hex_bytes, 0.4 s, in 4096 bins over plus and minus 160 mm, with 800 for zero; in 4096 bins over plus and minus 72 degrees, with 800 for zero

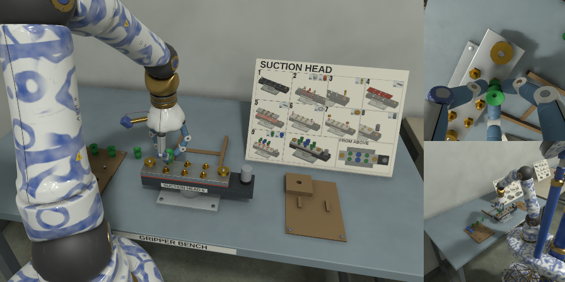R -102 527 661, 0 100 2, 17 -2 99, 21, tips 0 -18 146, 16 9 146, -17 10 146. Base. Camera 1494, 1 59 81, 100 -1 0

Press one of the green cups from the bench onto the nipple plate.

83880E6E7800800800B9680078F80285D8368047A1837805800800800
